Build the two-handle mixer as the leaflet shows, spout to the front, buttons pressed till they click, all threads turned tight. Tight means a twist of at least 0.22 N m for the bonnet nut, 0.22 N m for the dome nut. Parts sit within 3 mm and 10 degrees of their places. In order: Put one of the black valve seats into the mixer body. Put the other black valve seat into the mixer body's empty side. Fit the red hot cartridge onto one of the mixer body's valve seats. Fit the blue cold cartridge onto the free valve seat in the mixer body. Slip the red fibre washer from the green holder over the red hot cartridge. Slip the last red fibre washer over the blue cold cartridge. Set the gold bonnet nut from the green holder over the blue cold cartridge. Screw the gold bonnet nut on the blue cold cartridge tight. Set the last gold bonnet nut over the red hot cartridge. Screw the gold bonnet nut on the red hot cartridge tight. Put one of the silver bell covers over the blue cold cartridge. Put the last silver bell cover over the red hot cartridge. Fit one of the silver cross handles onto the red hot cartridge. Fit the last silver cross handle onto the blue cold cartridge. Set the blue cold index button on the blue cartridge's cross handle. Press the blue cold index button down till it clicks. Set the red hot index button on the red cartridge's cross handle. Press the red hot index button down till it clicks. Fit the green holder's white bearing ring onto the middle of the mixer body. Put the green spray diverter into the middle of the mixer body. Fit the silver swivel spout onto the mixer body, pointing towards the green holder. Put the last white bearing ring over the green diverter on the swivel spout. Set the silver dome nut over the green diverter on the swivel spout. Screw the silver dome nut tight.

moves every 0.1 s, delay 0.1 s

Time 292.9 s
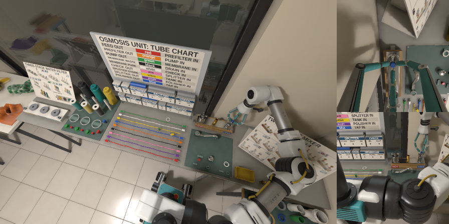C560 R611710354500600501427500432017t500485699i512507700m487507700e625651266

Rt500505500i495497500m505497500
Rt500505500i496497500m505497500
Rt500505500i495497500m505497500
Rt500505500i495497500m505497500
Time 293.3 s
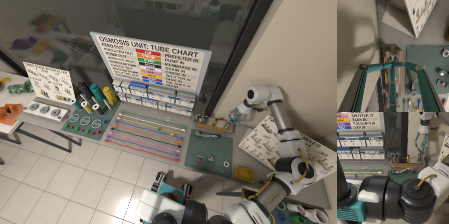C560 R611710354500600501427500432006t500491699i508504700m492504700e625651266

Rt500505500i495497500m505497500
Rt500505500i496498500m505497500
R498501500t500504499i495497498m505497498
R498504500t500506498i492496497m508496497
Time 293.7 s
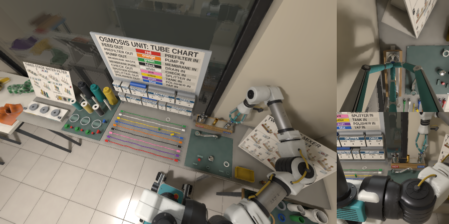C560 R611710354500600501427500432000t500494700i505503700m495503700e625651266

R498506499i492495497
R499508499t500506498i491495497m508495497
R499510499499500500500t500512495i484491493m516491493
R500512499t500518492i477487488m523487488
